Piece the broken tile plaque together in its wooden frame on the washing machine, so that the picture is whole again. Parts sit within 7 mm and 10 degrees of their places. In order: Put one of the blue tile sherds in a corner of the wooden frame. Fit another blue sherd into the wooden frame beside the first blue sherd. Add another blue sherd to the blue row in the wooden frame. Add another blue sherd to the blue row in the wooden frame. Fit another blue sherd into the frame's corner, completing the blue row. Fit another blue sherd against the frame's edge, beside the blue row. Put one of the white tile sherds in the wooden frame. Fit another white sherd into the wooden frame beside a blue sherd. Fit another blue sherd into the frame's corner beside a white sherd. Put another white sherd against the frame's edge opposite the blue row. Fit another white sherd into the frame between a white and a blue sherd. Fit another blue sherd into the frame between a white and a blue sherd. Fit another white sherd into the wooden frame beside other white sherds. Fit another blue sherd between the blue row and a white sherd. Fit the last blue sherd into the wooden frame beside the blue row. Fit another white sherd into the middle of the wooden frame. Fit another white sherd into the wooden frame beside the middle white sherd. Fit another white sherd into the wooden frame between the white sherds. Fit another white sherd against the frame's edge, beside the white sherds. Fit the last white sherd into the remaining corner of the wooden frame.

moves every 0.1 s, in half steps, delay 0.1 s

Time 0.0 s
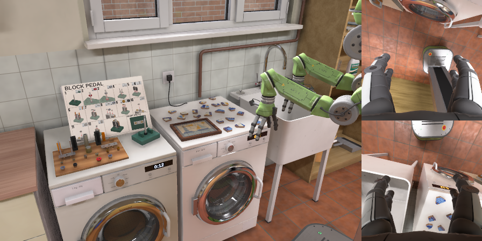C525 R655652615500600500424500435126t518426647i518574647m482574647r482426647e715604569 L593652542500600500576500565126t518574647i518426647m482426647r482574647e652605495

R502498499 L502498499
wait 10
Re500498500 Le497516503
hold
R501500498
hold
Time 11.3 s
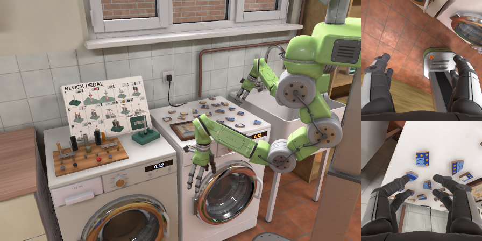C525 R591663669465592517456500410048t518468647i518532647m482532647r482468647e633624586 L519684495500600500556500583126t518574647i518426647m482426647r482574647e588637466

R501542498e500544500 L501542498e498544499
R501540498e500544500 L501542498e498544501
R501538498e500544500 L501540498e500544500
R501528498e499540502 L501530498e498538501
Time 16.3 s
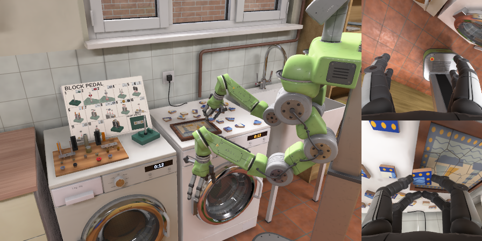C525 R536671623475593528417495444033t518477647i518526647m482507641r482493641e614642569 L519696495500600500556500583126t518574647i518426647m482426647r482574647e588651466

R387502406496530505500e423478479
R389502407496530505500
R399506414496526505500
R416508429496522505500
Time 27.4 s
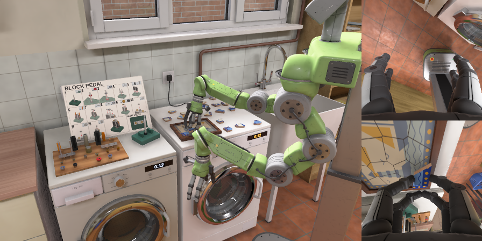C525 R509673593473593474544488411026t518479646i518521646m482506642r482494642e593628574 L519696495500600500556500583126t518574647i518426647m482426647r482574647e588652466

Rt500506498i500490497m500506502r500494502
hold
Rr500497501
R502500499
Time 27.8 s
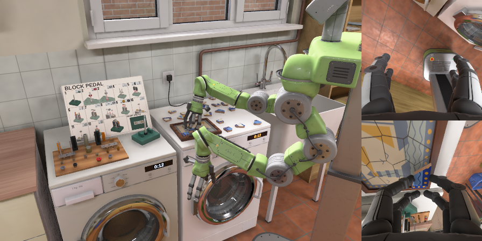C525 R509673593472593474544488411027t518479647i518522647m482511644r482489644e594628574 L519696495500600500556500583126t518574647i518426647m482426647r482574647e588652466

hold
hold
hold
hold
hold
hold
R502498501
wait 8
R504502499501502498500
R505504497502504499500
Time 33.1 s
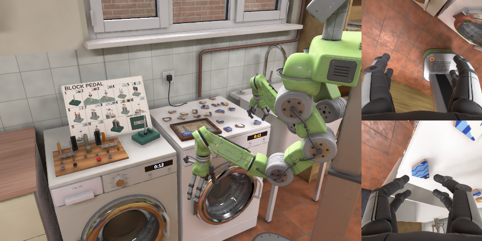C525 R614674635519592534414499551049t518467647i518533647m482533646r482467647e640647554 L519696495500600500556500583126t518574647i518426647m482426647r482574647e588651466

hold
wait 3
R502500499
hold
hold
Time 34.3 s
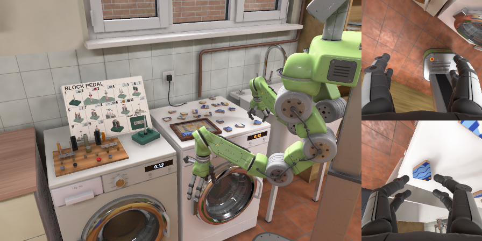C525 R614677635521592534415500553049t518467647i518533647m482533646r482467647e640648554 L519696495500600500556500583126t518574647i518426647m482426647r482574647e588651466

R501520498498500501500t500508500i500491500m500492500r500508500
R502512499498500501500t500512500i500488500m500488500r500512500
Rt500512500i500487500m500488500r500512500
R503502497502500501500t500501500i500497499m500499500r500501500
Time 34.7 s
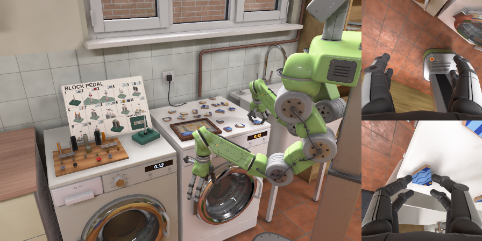C525 R614681635520592532415500553037t518474647i518527647m482524646r482476647e641650554 L519696495500600500556500583126t518574647i518426647m482426647r482574647e588651466

Rt500505497i500489496m500496498r500505498
R502504499501500498500t500511495i500481493m500490495r500511495
R502498499t500515495i500478492m500484494r500516494
R501492498t500513496i500481494m500490496r500510496
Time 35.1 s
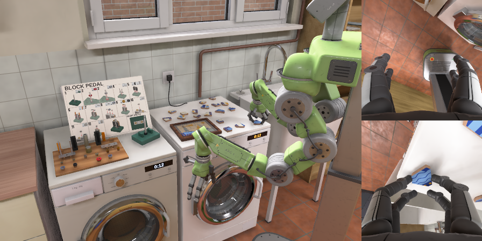C525 R614681634520592533415500553035t518474646i518526646m482516643r482485644e641650553 L519696495500600500556500583126t518574647i518426647m482426647r482574647e588651466

R498476499500498500500t500511497i500484496m500498500r500502500
R489462501500490500500t500507498i500490497m500508503r500492503
R466456503500468500500t500506499i500491498m500509504r500491504
R437462501500444500500r500493502
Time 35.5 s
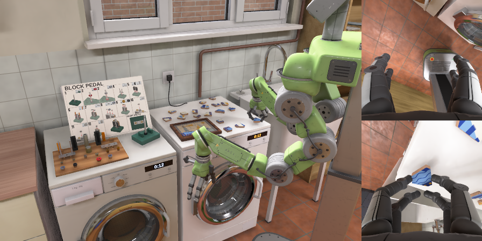C525 R611675635517592535410500544036t518474647i518526646m482515644r482486644e640647554 L519696495500600500556500583126t518574647i518426647m482426647r482574647e588651466

R407474497500418500500m500503501
R389486490500400500500t500507498
R380494483499390502500t500508497i500488497m500498499r500502499
R379496479501386502500t500510497i500486496m500496498r500504498
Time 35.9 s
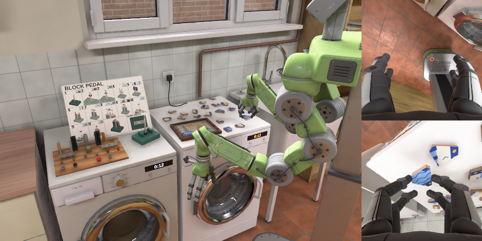C525 R592671634497592538400501490036t518474647i518526647m482518645r482483644e638647556 L519696495500600500556500583126t518574647i518426647m482426647r482574647e588651466

R381498473501384502500t500511497i500484496m500494498r500506498
R382500469501384502500t500512497i500482495m500494498r500506498
R385498464499384502500t500514496i500480494m500494498r500506498
R389498459499384502500i500479493m500495498r500505498
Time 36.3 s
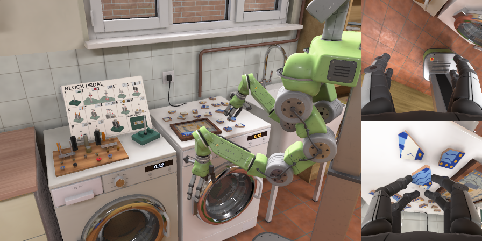C525 R567671628470592525438501422035t518474646i518526646m482512642r482489642e634647560 L519696495500600500556500583126t518574647i518426647m482426647r482574647e588651466

R392498455499384504500
R395498452499384504500
R400496449499384502500
R403498444499384502500
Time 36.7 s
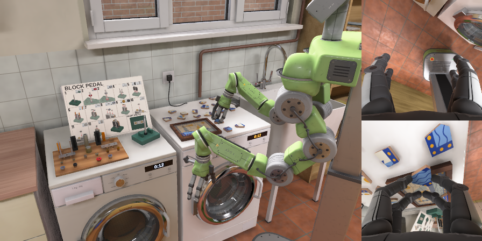C525 R544671617461592494515500401035t518475646i518526646m482508641r482492641e623642569 L519696495500600500556500583126t518574647i518426647m482426647r482574647e588651466

R406500441499386502500
R411500440499388502500
R422502443499398502500
R437504449499412502500
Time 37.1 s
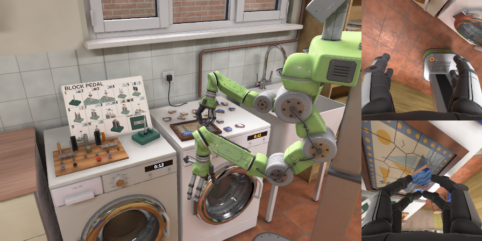C525 R526672605477592468581500442035t518475646i518526646m482508641r482492641e604629579 L519696495500600500556500583126t518574647i518426647m482426647r482574647e588651466

R461506462499440502500
R482504476499468502500
hold
R501500496t500510497i500486496m500506502r500494502
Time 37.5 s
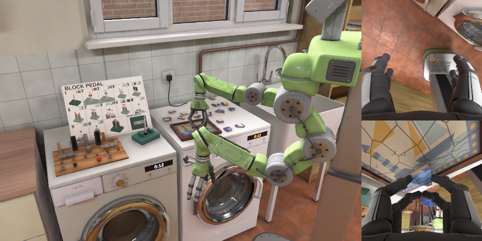C525 R519673598490592461597500476035t518475646i518526646m482508641r482492641e591620581 L518696495500600500556500583126t518574647i518426647m482426647r482574647e588651466

R502500501502500501500t500506498i500491498m500511504r500489504
hold
Rm500506502r500494502
hold
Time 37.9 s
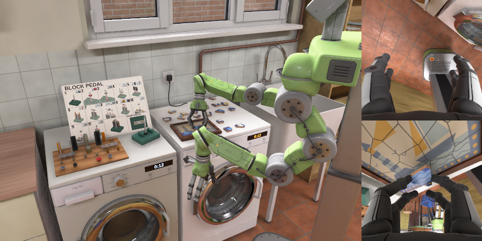C525 R519673598490592462597500476036t518474646i518526647m482518644r482483644e591620581 L519696495500600500556500583126t518574647i518426647m482426647r482574647e588651466

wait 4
R502498499
R505498497498500499500
R505502497
R505504497
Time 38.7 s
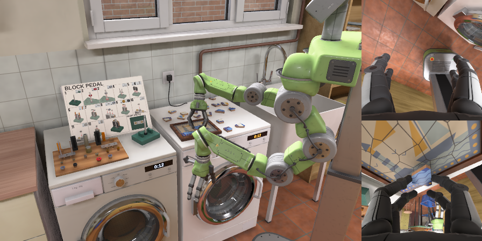C525 R519673598490592461597500476036t518474646i518526647m482518645r482482644e591620581 L519696495500600500556500583126t518574647i518426647m482426647r482574647e588651466

R505508497
R502512499
R502516499
R502514501
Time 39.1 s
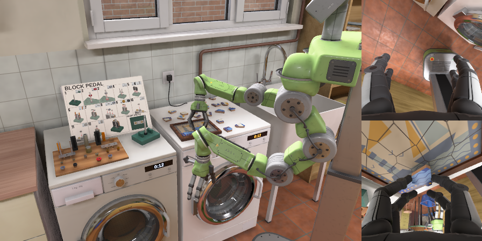C525 R520675597491591461597500476036t518474646i518526647m482518645r482482644e591621581 L519696495500600500556500583126t518574647i518426647m482426647r482574647e588651466

R502510499
hold
R501500496
Rt500505499i500493498
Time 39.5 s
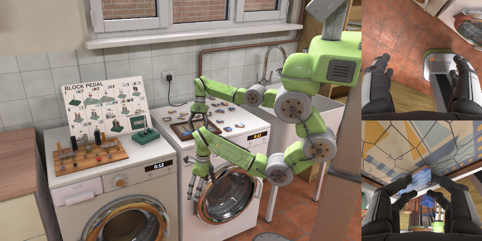C525 R519678597491592461597500476036t518474646i518526647m482518645r482482644e591622581 L519696495500600500556500583126t518574647i518426647m482426647r482574647e588651466

R503500497498502501500t500502500i500498500
R502498499t500499500i500501500
Rt500499500i500501500m500502500r500498500
Rt500498500i500502500m500503500r500497500
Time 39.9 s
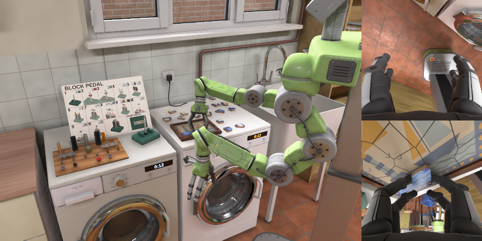C525 R519678597490591460597500475038t518473647i518527647m482518645r482482644e592622581 L519696495500600500556500583126t518574647i518426647m482426647r482574647e588651466

R502496499t500498500i500502500m500504500r500496500
R502490499t500495500i500506500m500508501r500492501
R503478503500502500500i500505500m500510502r500489502
R507468510500506500500t500499500i500501500m500507502r500493502
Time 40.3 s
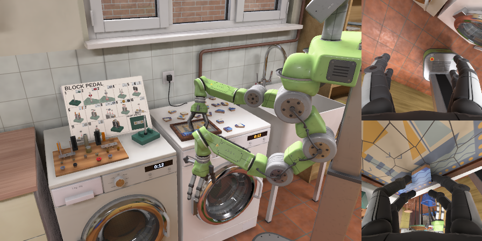C525 R519677597490591460597500475043t518470647i518530647m482523645r482478645e592622581 L519696495500600500556500583126t518574647i518426647m482426647r482574647e588651466

R521464537500524500500t500502500r500496501
R538468567500544500500t500502500i500498500
R555480600500566500500m500501500r500499500
R566490620500580500500
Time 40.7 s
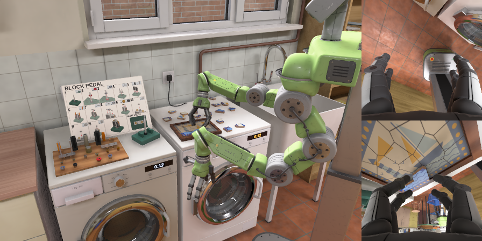C525 R523671604483591462592500460045t518469647i518531647m482530647r482471646e596622583 L518696495500600500556500583126t518574647i518426647m482426647r482574647e588651466

R571498634501588498500
R571500638501590498500
R573504639501590498500
R576508637501592498500
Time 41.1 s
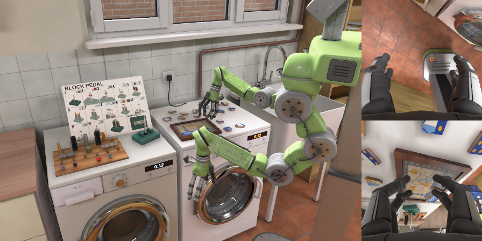C525 R535670631466591478553500415045t518469647i518531647m482530647r482470646e607629589 L519696495500600500556500583126t518574647i518426647m482426647r482574647e588651466

R575512639501592498500
R574516637502590499500
R569518623503582497500
R560516604503568497500
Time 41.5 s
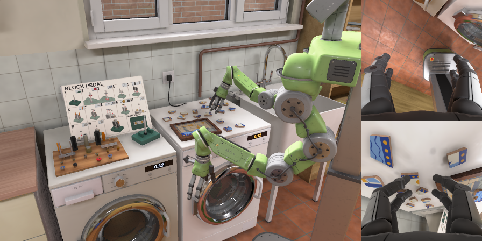C525 R552673664460592505484499401045t518469647i518531647m482530647r482470646e616633597 L519696495500600500556500583126t518574647i518426647m482426647r482574647e588651466

R541510570501546498500
R521506537502526499500
R507500512
hold
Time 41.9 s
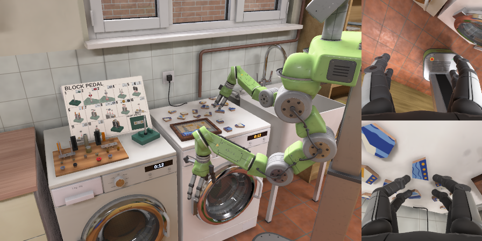C525 R559675678465592516457499410045t518469647i518531647m482530647r482470646e617632600 L519696495500600500556500583126t518574647i518426647m482426647r482574647e588651466

R499496498500500500500
hold
R501498498
hold
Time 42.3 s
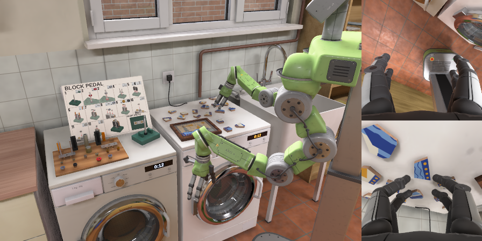C525 R559675678465592517456499410045t518469647i518531647m482530647r482470646e617632601 L519696495500600500556500583126t518574647i518426647m482426647r482574647e588651466

hold
R499498496
hold
hold
hold
